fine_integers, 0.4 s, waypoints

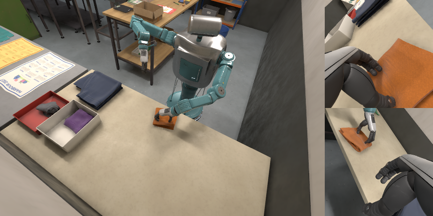R 489 -230 971, 3 2 -100, 84 54 3, 60, tips 15 9 124, 21 85 125, 4 84 125. L 694 81 827, 1 -1 -100, -39 92 -1, 61, tips 14 -8 124, 21 -84 126, 4 -84 126. Base. Camera 1210 332 1684, -55 -29 -79, -55 83 7
48900,-22952,97105,14950,27453,436,6033,1546,924,12444,2110,8469,12550,437,8446,12530,69352,8063,82678,-6322,30721,-148,6083,1432,-824,12420,2084,-8428,12592,389,-8387,12558,0,0,0

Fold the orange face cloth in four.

48941,-22964,97088,14952,27457,437,6037,1558,911,12444,2110,8490,12550,438,8467,12533,68055,7029,82269,-3636,31251,-99,6125,1545,-922,12440,2094,-8516,12538,489,-8588,12558,16,-19,-1
